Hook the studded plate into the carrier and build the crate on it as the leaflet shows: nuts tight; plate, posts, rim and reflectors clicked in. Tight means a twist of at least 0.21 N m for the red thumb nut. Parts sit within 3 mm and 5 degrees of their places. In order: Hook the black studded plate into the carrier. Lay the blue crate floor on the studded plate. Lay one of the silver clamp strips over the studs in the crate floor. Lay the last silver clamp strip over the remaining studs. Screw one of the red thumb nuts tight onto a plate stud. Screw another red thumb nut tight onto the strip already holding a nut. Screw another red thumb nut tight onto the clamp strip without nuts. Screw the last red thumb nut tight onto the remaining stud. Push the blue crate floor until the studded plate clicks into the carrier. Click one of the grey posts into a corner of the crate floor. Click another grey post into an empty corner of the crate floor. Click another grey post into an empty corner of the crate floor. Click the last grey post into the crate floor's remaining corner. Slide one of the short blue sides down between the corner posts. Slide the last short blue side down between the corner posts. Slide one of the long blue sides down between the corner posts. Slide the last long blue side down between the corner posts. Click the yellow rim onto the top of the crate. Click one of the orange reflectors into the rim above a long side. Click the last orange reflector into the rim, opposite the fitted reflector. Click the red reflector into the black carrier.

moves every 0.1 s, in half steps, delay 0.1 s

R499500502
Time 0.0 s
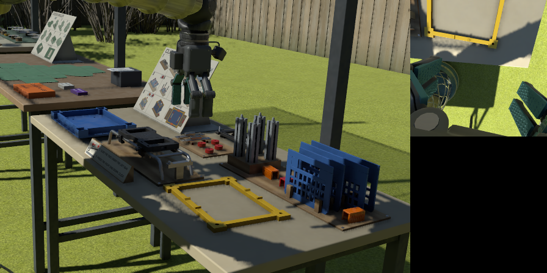C515 R494569556500600501535501406112e428495456

B505500506
B518500521
B532501538
R509506510 B538502546
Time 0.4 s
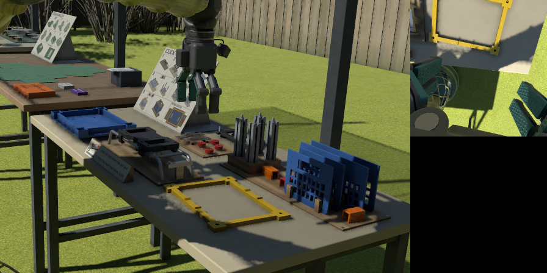C515 R500568565500600501539501408112e435495460

R504502508 B536501543
B526501529
hold
R494496494
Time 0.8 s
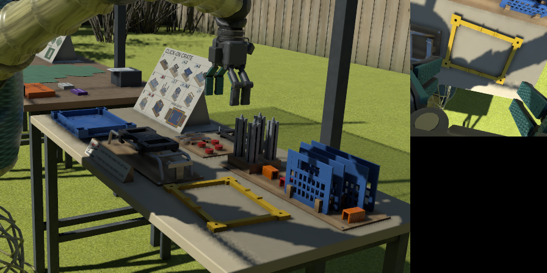C515 R515569592499600500549501413112e464494482

hold
hold
hold
hold
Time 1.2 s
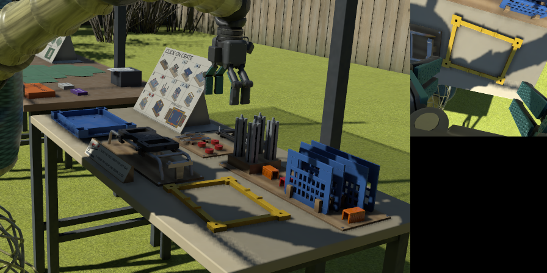C515 R514569591499600501549501413112e464495482

hold
hold
hold
R506482536
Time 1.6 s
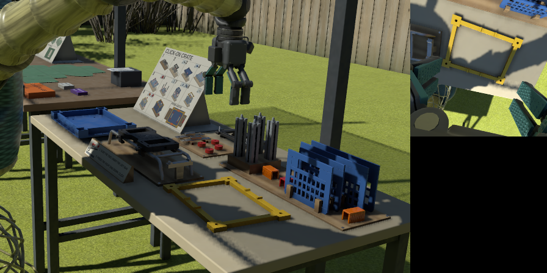C515 R514569591499600501549501413112e464495482

R513468571500500500460
R515484595498500499460
R513512605498498499460e545462595
R517526606501498498460e548476598
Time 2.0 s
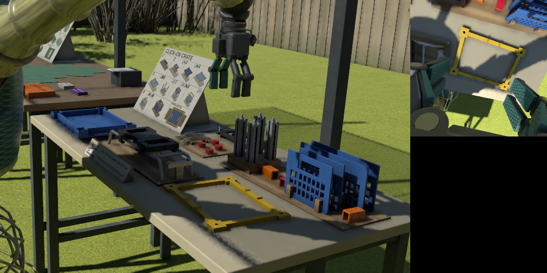C515 R517566607499600500549500413084e469485495

R522532599503500499465e545480601
R520532599e541486600
R517532602e540492601
R518530604e538498603
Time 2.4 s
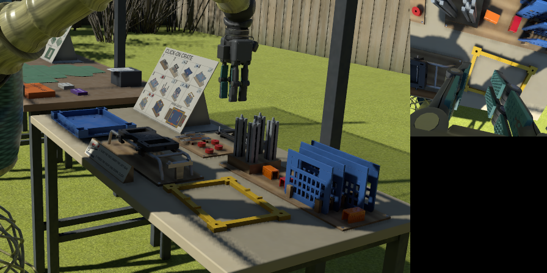C515 R520573629499600500549500413036e479480518

R519530602501500498500e534504601
R519532600e531510603
R519532600e527512601
R519530602503498499500e525516602
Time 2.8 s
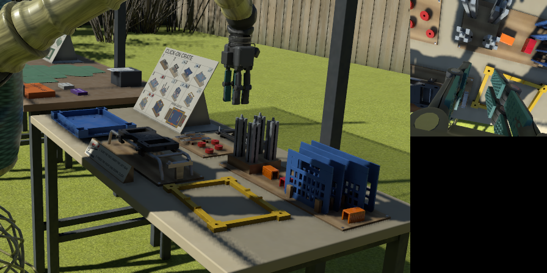C515 R524580652499600499550500413036e486481542

R518532604e521522601
R520532603501500498500e519526602
R521530601e515530601
R519530600e511534600
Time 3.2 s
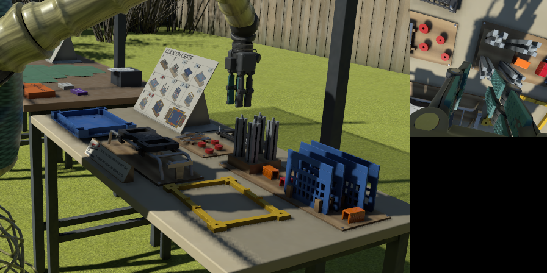C515 R527587675499600499550500414036e491485565

R519532602e507538598
R520530603501498496500e505542599
R521532601
R521532601
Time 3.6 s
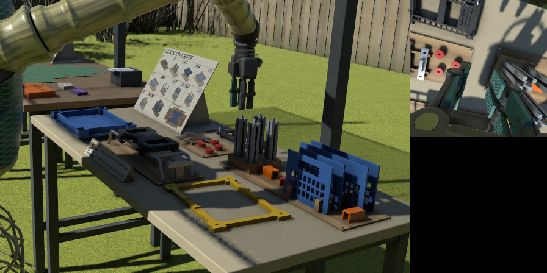C515 R531594697499600499551500414036e492494588

R520530603
R519530602e487562602
R519534600e483570600
R519546594e479578601
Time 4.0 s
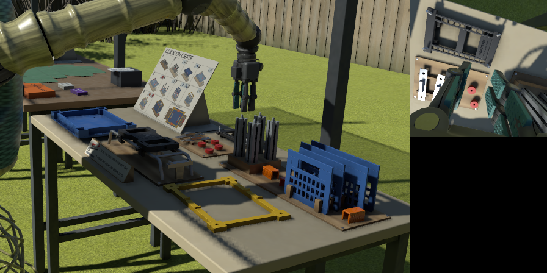C515 R534601720499600499551500414036e489506611

R517558583501498498500
R511572553
R509572522
R507546505
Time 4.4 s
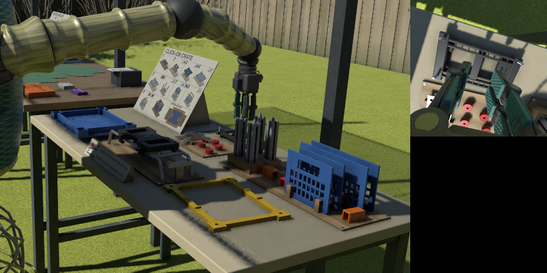C515 R537615735499600499552500414036e484523631

hold
hold
hold
hold
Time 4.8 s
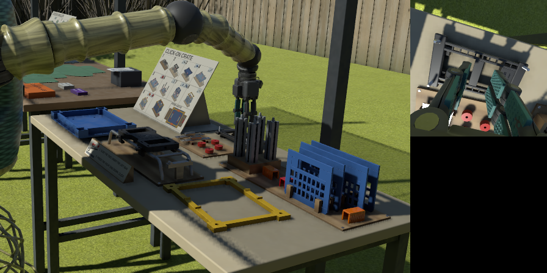C515 R537619735500600500552500414036e484527632

hold
hold
R501498498
hold
hold
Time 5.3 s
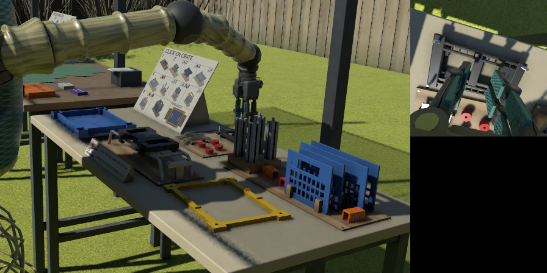C515 R537619735500600500552500414036e484527632

hold
R490516503502500501500
R484530503503502503500
R487532502
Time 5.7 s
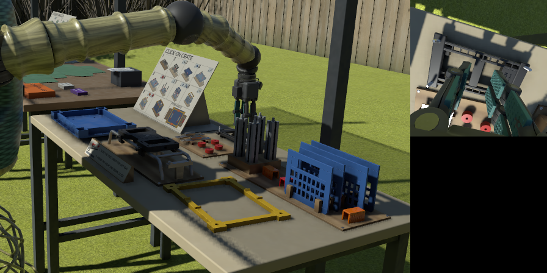C515 R536621735499600501552501414036e484527632

R496526501
R497524501e502518501
R500524500e504522501
R500524500
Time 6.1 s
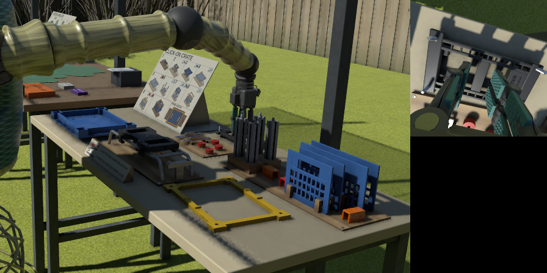C515 R535627735498600501551502414036e485530632

R500520500
R500512500
R500504500
hold
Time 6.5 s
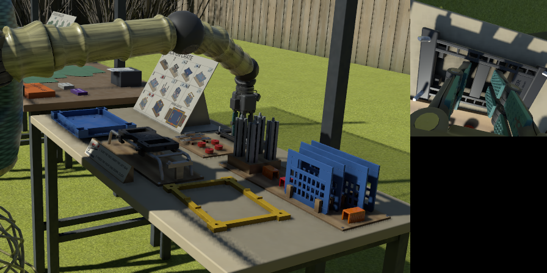C515 R535631735498600501551502414036e485533632

R497498501500500500464
hold
R500500500
hold
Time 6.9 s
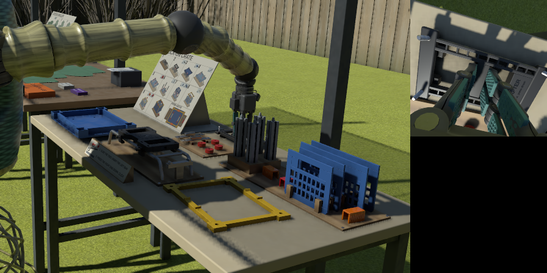C515 R535631735498600501551502414018e485533632

hold
hold
R491466490
R478434479498500499500
R455426459e515412446
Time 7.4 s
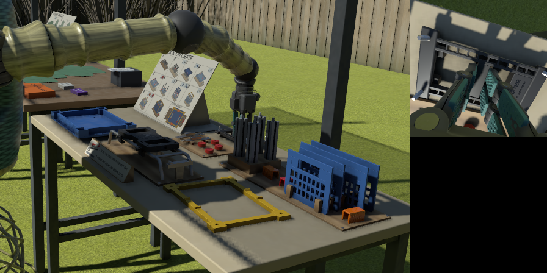C515 R534629735498600501551502414018e485531631

R434444442496498499500e515406429
R424460433496498499500e511410427
R421466431e505418432
R419468430496500501500e499424438
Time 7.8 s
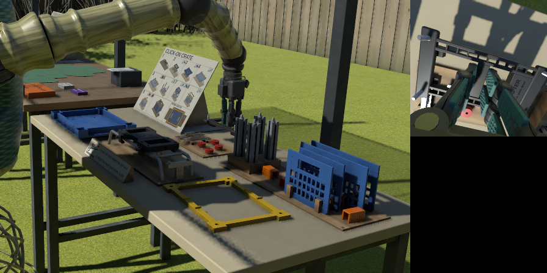C515 R522616723501600499552499414018e488510617

R419470430e495428443
R419472430496500501500e492432444
R421470431496498499500e489436447
R421470431496498499500e484438450
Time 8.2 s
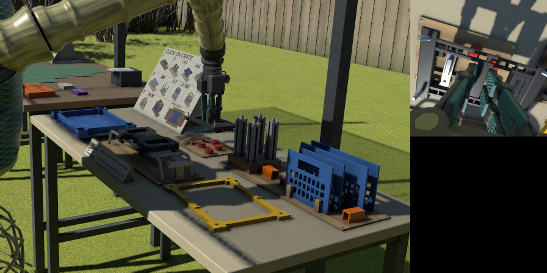C515 R505610708502600498552497414018e487494604

R419470430496500501500e481440453
R419470430496500501500e480442455
R421470431496500499500e478444456
R421470431496500499500e475446457
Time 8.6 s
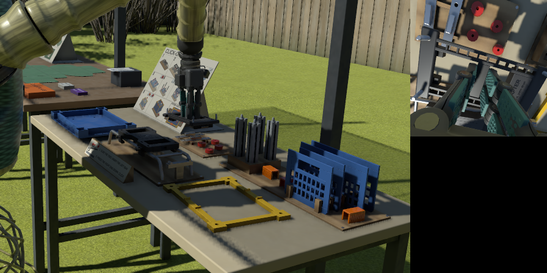C515 R487603692503600496552495415018e483480593

R418472432496500501500e472448458
R418476432496498501500e473452463
R422486434494498498500e475458470
R439516446e484478492
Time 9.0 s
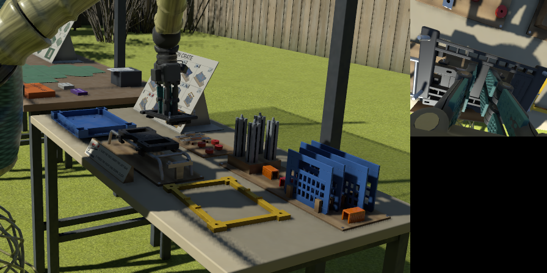C515 R470598677505600494553492416018e478469584

R458542464e493498514
R479536482497500501500e501506515
Re502504507
hold
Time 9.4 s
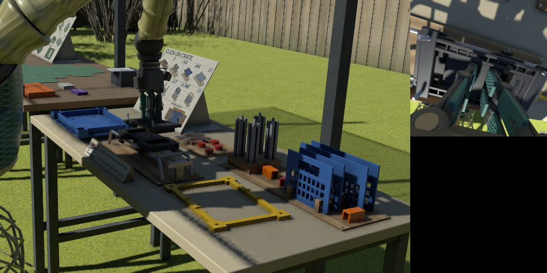C515 R461604668505599491553490416018e476466584

hold
hold
hold
R499498502
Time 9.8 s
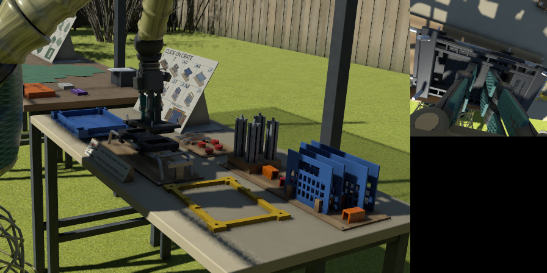C515 R460604668505599491553490416018e476466584

R499498504
hold
hold
hold
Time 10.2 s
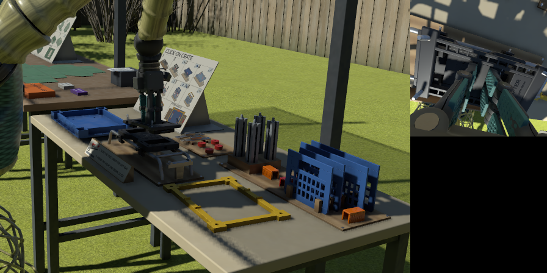C515 R460604669505599491553490416018e476466585

R492516497
R489530496501500503500e509516512
R492528499e512518508
R498518499e508512507
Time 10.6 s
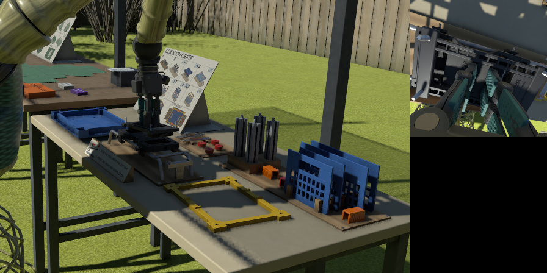C515 R459607668505600492553491416018e476468586

R498512499e504506506
R497506501
R497502503
R495500509
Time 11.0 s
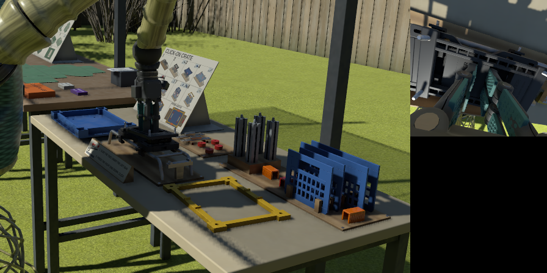C515 R459610668504600492553491416018e478470587

R492498512
R492498512
hold
hold
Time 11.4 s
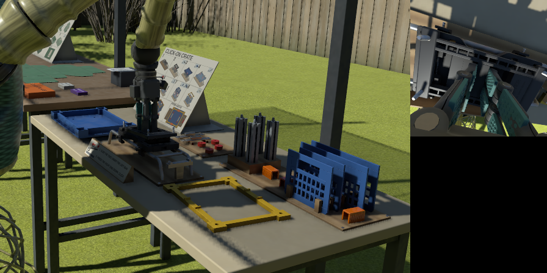C515 R457610670504600492553491416018e477469590

hold
hold
R500502500504500501500
R500508500507500505500
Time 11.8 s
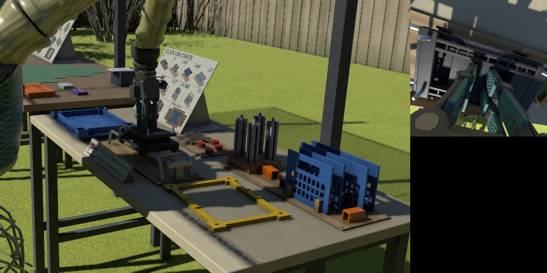C515 R457610671504600492553491416018e477469590

R501520496511500506500
R501528496513500507500e527528473
R501524498507500505500e520524486
Re508512503
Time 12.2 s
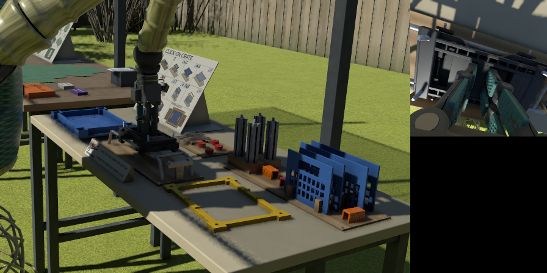C515 R458613670500600500553500415018e481473584

hold
hold
R500508500
R500500500500500500510
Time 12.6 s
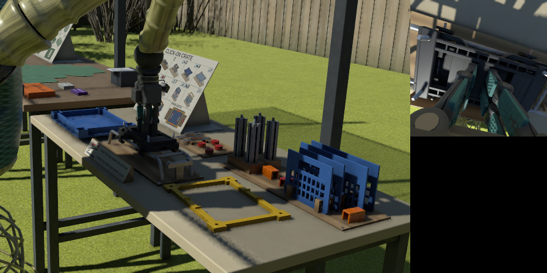C515 R458613670499600500553501415018e481473584

R500496500
hold
hold
hold
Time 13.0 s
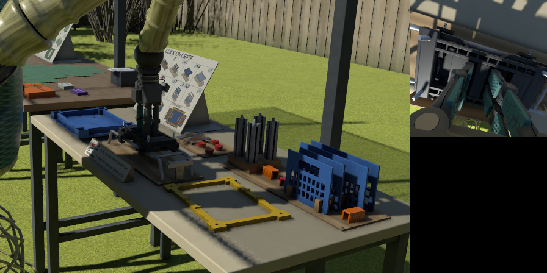C515 R458612670499600501553501416028e481473583

hold
R498498499
R498488499e501490498
R500474500e503476499
R499462502e502462501
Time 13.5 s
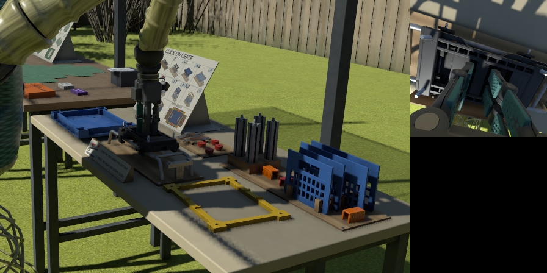C515 R458610670499600501553501415028e481472583

R499454502e499456497
R500448500e496454492
R500452500e498456495
R498460499e500460500
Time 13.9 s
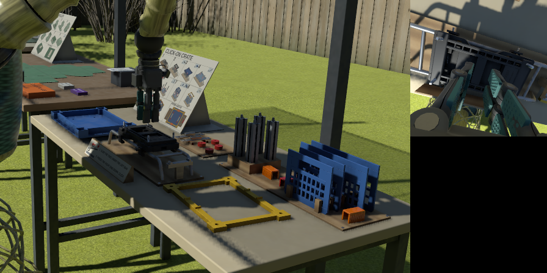C515 R458600670499600501553501416028e481463582

R499464502e501462503
R500464500e502462501
R500460500e500460500
R498460499e500460500
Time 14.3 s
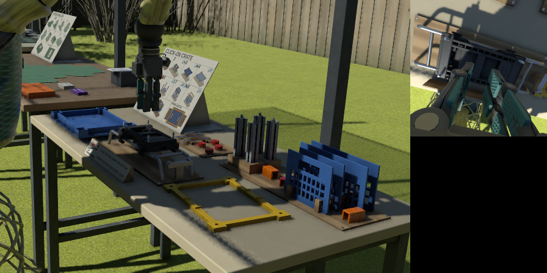C515 R458591670499600501553501416028e481454582

R497462501e500460500
R500464500e500462500
R500464500e500462500
R500462500e500462500
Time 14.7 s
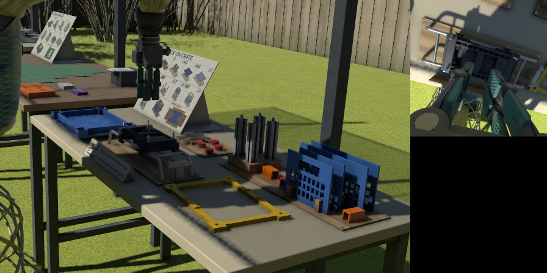C515 R458583670499600501553501416028e481445582

R500462500e500462500
R499468502e501466503
R499478502e504472506
Re505486504
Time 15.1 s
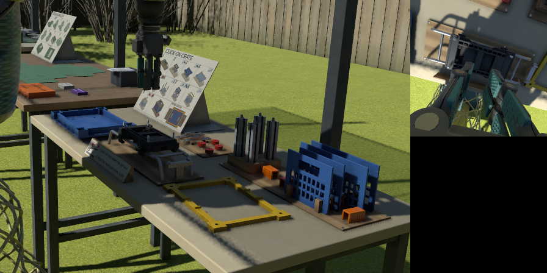C515 R457575670499600501553501416028e481437582

hold
hold
hold
hold
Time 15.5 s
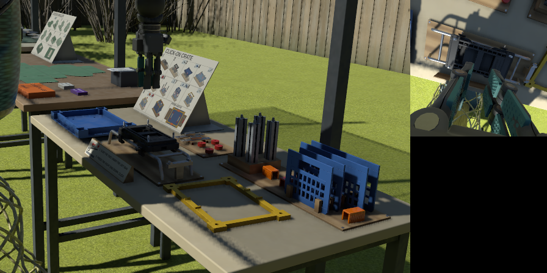C515 R458575670499600501553501415028e481436583

R490484522500484500500
R481476546500468500500
R476488561500464500500
R476510568500464500500e507530558
